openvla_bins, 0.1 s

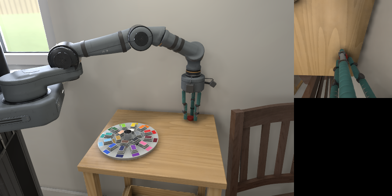R 207 84 966, 4 91 40, -62 -29 73, 37. Base. Camera 500, -4 -91 -41

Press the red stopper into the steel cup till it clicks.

128 128 128 128 128 128 48 128 128 128
